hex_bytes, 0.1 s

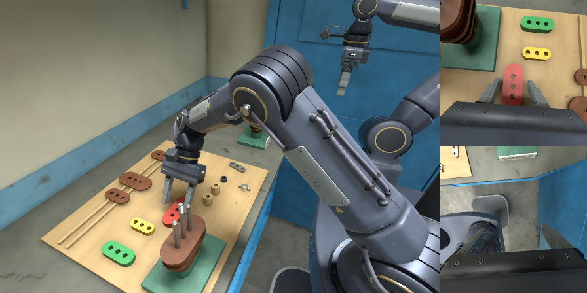R 394 246 724, 0 100 0, 42 0 91, 110. L -110 483 434, -21 87 -45, -90 0 43, 56. Base. Camera 534, 1 56 83, 100 -2 0

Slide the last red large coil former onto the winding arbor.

8008008008008008000007DD7FE83B8008008007E5800800800
